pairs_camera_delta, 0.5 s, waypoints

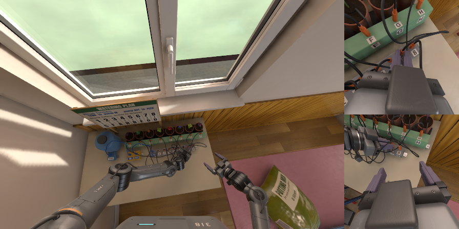R 264 305 774, -42 -20 89, 79 -56 24, 94. L 123 267 922, 39 -21 90, 82 52 -23, 11. Base. Head 0 66. Camera 1016, 0 -41 -91

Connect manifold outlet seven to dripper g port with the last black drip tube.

R: position x=+0 y=+0 z=+0 rotation rx=+0.0 ry=-0.1 rz=+0.0 | L: position x=+0 y=+3 z=+4 rotation rx=-0.4 ry=-0.4 rz=+0.1 grip=-10 | base forward=+0 left=+0 turn_left=+0.0
